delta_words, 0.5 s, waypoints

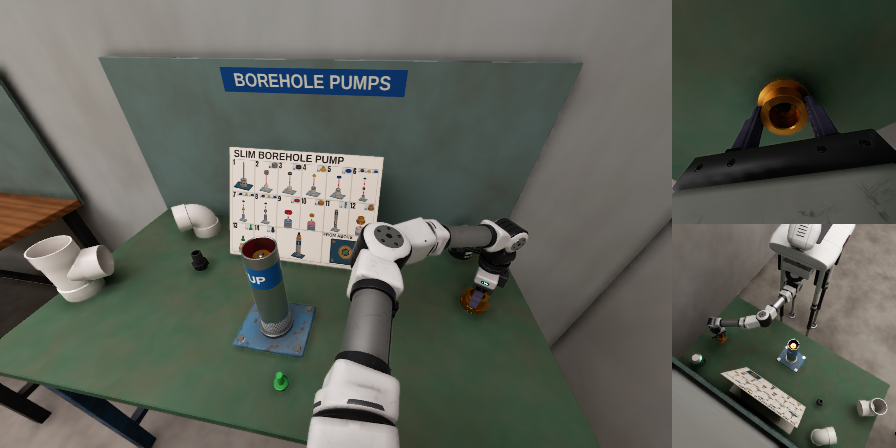R 404 602 475, 0 100 0, 57 0 82, 56. Base. Head 5 36. Camera 647, 0 59 81, 100 0 0

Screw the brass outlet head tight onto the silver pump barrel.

R left 40 up 56 near 6 ccw 6 close 9 B500500500
